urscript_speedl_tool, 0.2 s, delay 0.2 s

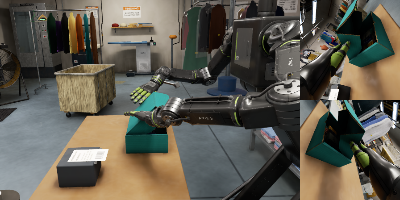R -41 369 1147, -44 88 -18, -30 -33 -89, 30, tips 57 103 75, 27 144 96, 4 153 102, -18 145 97, -40 123 85. L -39 367 796, -44 88 19, 30 34 -89, 30, tips 56 -104 75, 27 -144 96, 5 -153 102, -18 -145 97, -40 -123 85. Base. Camera 458, -1 28 96, 100 2 0

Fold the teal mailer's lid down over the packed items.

speedl(in_tool([0.001, -0.007, 0.008, 0.00, 0.00, 0.00]), a=5) # right
rq_move(179) # right
set_thumb([-0.005, 0.003, -0.002]) # right
set_index([0.000, 0.000, 0.000]) # right
set_middle([0.000, 0.000, 0.000]) # right
set_ring([0.000, 0.000, 0.000]) # right
set_little([0.000, 0.000, 0.000]) # right
speedl(in_tool([0.002, 0.009, 0.007, 0.00, 0.00, 0.00]), a=5) # left
rq_move(179) # left
set_thumb([0.000, 0.000, 0.000]) # left
set_index([0.000, 0.000, 0.000]) # left
set_middle([0.000, 0.000, 0.000]) # left
set_ring([0.000, 0.000, 0.000]) # left
set_little([0.000, 0.000, 0.000]) # left
set_base([0.000, 0.000, 0.00])
